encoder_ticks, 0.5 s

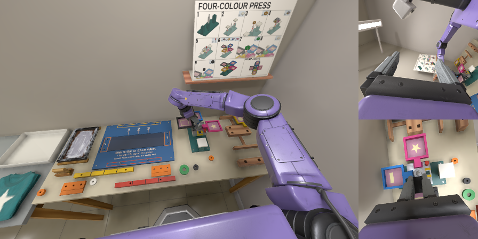R joints 98 17 67 71 43 121 101, 579 -177 1001, 0 -52 -86, -100 -1 1, 23. L joints 152 126 83 138 16 -74 80, 215 253 1433, 14 -97 20, 0 -20 -98, 94. Torso joints 827. Base. Head -8 49. Camera 127 -10 1540, 65 -10 -75, -15 -99 0
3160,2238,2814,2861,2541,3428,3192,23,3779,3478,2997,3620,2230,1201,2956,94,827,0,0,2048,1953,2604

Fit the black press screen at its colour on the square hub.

3110,2211,2820,2818,2533,3402,3230,0,3780,3478,2996,3620,2230,1200,2956,94,827,0,0,2048,1953,2605
